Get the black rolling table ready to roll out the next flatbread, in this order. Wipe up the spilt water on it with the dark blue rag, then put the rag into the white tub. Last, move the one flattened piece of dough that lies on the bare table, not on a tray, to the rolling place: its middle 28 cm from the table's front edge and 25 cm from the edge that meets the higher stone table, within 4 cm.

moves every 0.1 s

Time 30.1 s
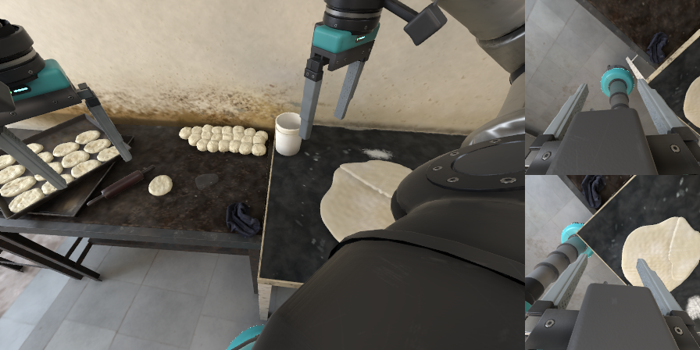C549 R526556326500600499579500562080e586523311 L435560305500600500578500562080e404509246

hold
hold
R499500499499501500500
R497501498499502501500
R495502497498504502500
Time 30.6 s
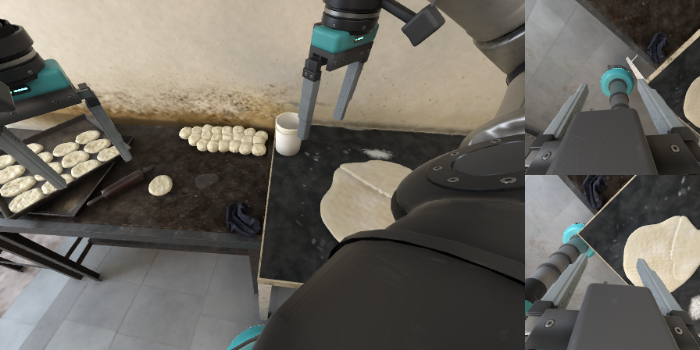C549 R525556326499600499579501561080e586523311 L435560305500600500578500562080e404509245

R494502494496505502500
R492503493495506503500
R491503492494508504500
R490503490493510504500
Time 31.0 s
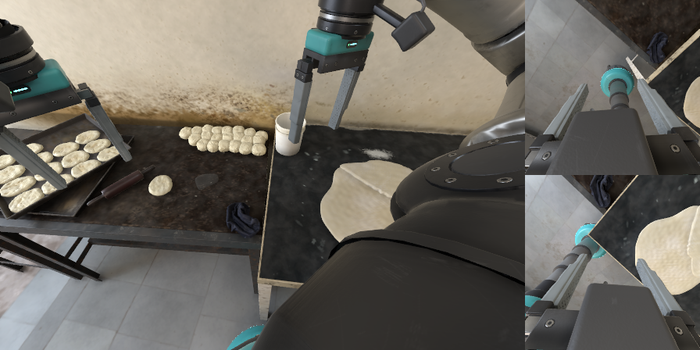C549 R522557322494599491586510551080e586523311 L435560305500600500578500562080e404509246

R487503488492512504500
R485502487490513504500
R484501486489514505500
R483501484487516504500
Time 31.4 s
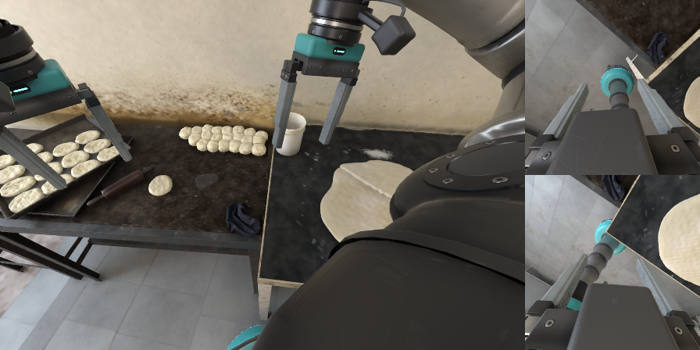C549 R515558316484596478593522529080e585524312 L435560305500600500578500562080e404509245

R482500482485518503500
R479498482483520503500
R479496482482521502500
R479494481480522501500
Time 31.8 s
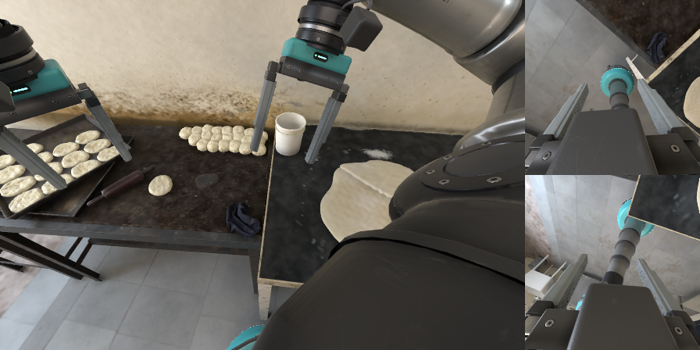C549 R506557308472588461596528493080e584526313 L435560305500600500578500562080e404509246

R477492481477523500500
R476489482475524499500
R476486483472525497500
R476484485470525494500e500501502
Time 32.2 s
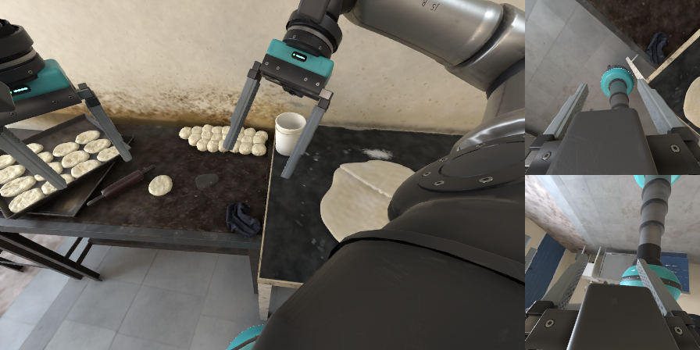C549 R496552300457569443586512450080e584528313 L435560305500600500578500562080e404509246

R475482487468525492500e498501503
R474480491466526491500e498502501
R475479494463526489500e499505500
R475477498461525487500e499505501
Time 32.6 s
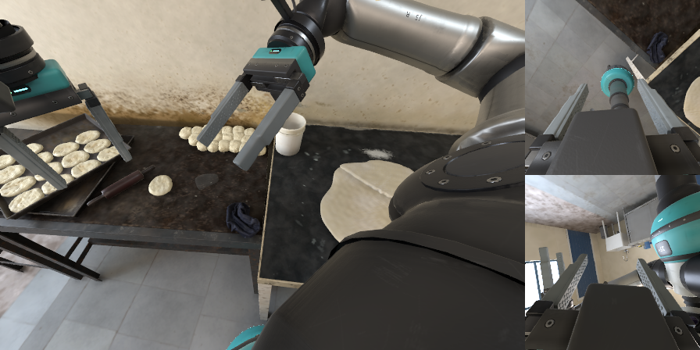C549 R485543297441543432559466427080e583529314 L435560305500600500578500562080e404509246

R475477503459524486500
R475478508456522485500
R476479513454521483500
R477480518452520482500
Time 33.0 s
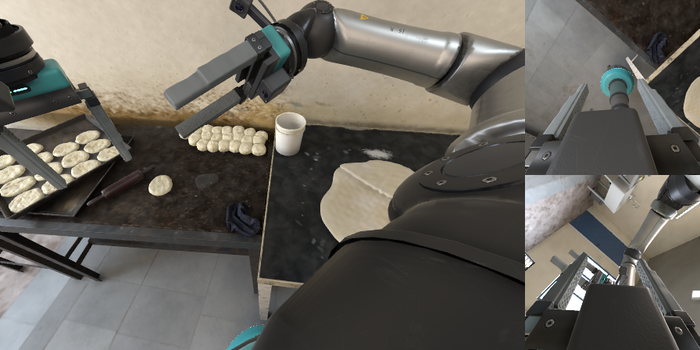C549 R474534301425515436522414455080e582532315 L435560305500600500578500562080e404509246

R478484523449518481500
R479488528448517481500
R480493532446516482500
R481498536445514482500
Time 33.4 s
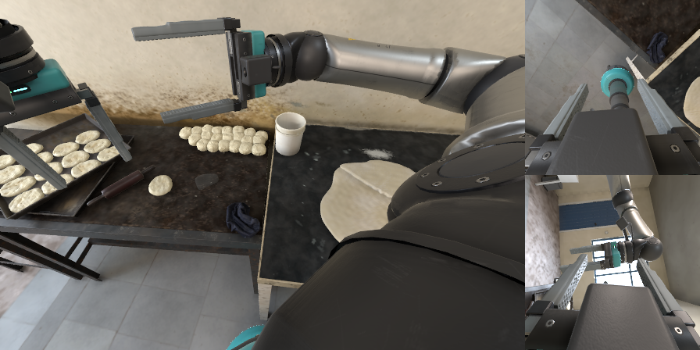C549 R465530314411492455493405531080e581534315 L435560305500600500578500562080e404509246

R483504539443513483500
R485509541442512484500
R487516542441512485500
R489519546439514487500
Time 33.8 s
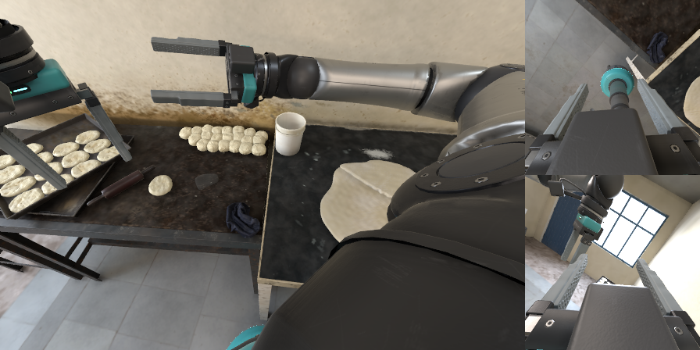C549 R459535332402486484489467594080e580537316 L435560305500600500578500562080e404509246

R490521549440518489500
R492516546449520491500
R494509537463519492500
R497505526475517490500
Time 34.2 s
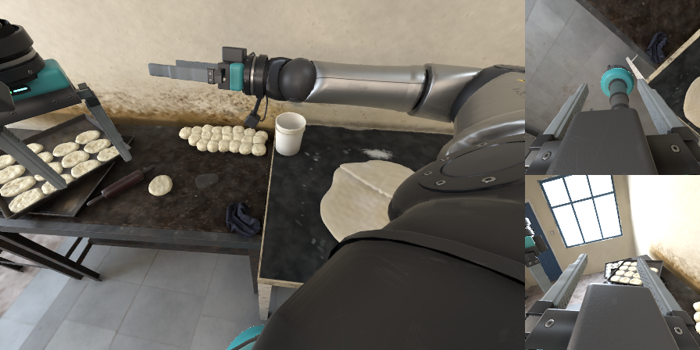C549 R456542350402500519518534592080e579537316 L435560305500600500578500562080e404509246

R500505516481515488500e499490503
R504507508484512487500e498493502
R506514499485509485500
R509517493486507483500
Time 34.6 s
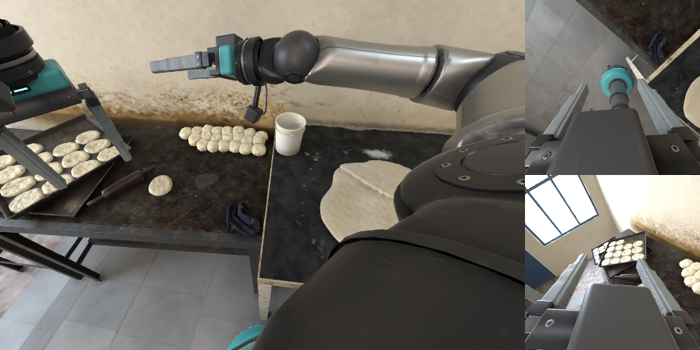C549 R458546352409527532541549577080e578534317 L435560305500600500578500562080e404509246

R511522488486505482500
R512527486486504481500
R512532486487504481500
R512535487489503481500
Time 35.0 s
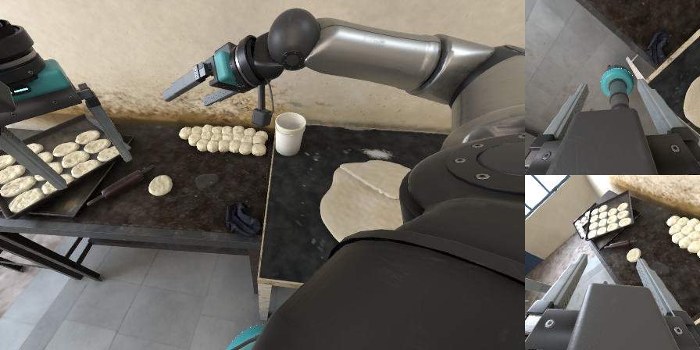C549 R463558346423557529560548564080e577533319 L435560305500600500578500562080e404509246

R512536488490503481500
R513536490490503480500
R513534491491503481500
R514532491493503482500
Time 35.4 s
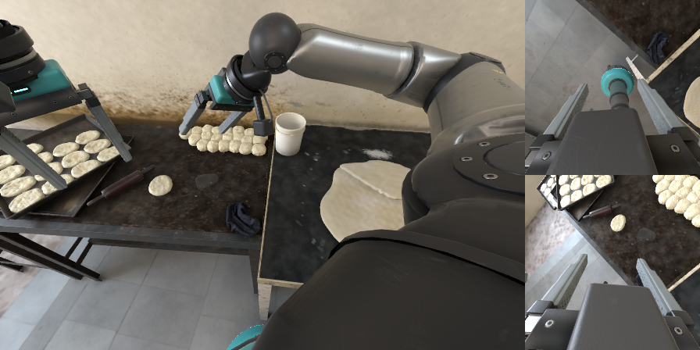C549 R469573341444580523575537555080e570536322 L435560305500600500578500562080e404509246

R514528491494503483500
R514524491494503484500
R514521491495502484500e484510506
R514518492496502485500e485510505
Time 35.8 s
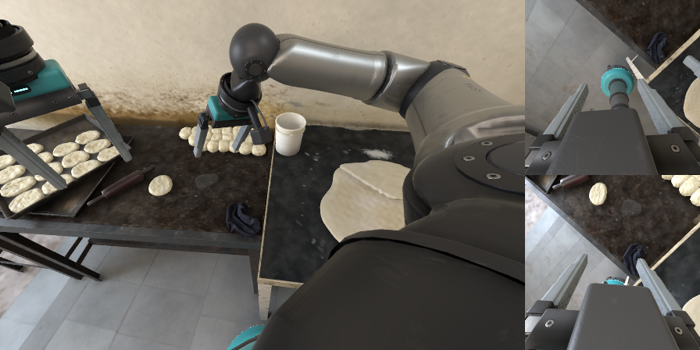C549 R476583337465592517584522550080e564539325 L435560305500600500578500562080e404509246

R514515492497502487500e486507504
R513511493497501488500e490507503
R512509493497501489500
R510508494498501491500
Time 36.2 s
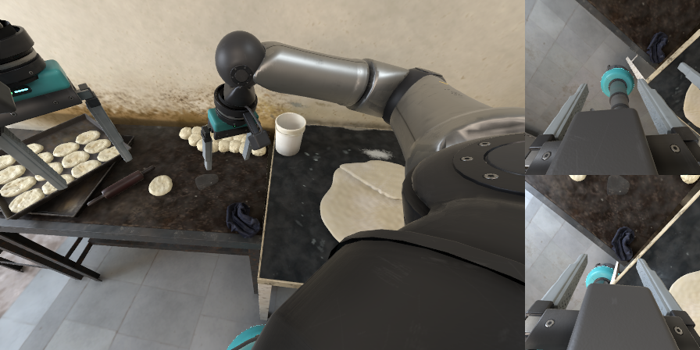C549 R481588334482597514588509547080e559543327 L435561305500600500578500562080e404509246

R509506495499500492500
R508504496499500493500
R506503497499500494500
R504503498499500496500e494504501
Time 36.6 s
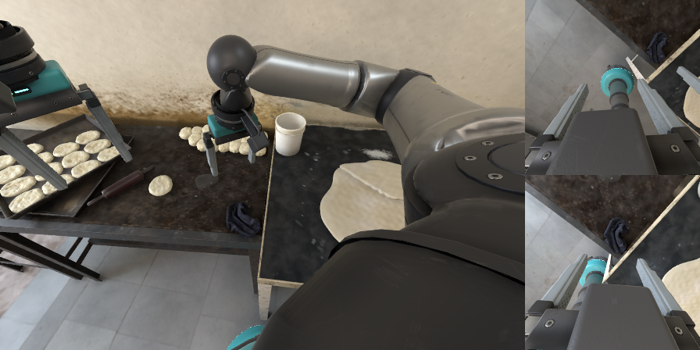C549 R484589333491599513588502547080e556543328 L435561305500600500578500562080e404509246

R503502498500500497500e496505500
hold
hold
hold
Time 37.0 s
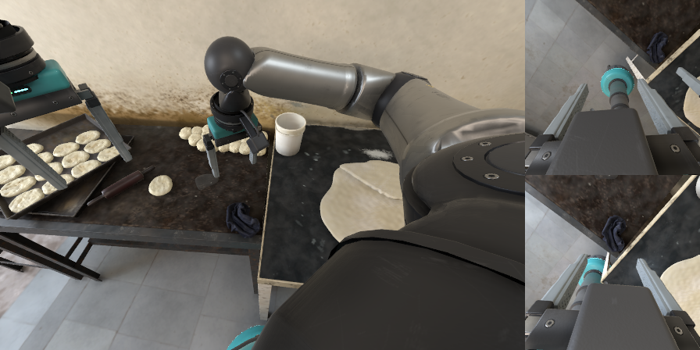C549 R485590332493599513588500547080e555544328 L435560305500600500578500562080e404509246

R500501500 L500501500
R500504500e500504500 L500504500e500505500
R500510500e500510500 L500510500e500511500
R500516500e500516500 L500516500e500516500
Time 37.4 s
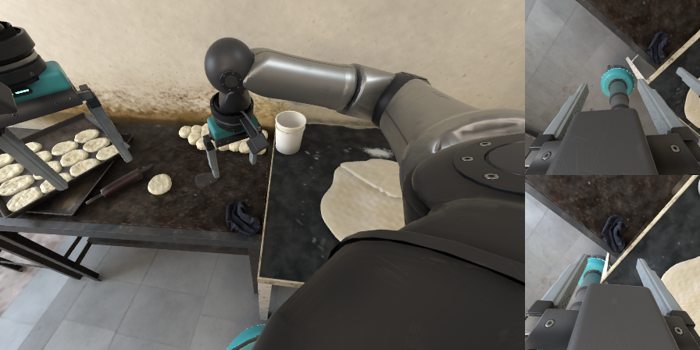C549 R485590332493599513588500547080e555543328 L435561305500600500578500562080e404508246

R500520500e500519500 L500521500e500519500
R500525500e501522499 L500525500e499522500
R500522500e500520500 L500521500e500520500
R500520500e500520500 L500520500e500520500
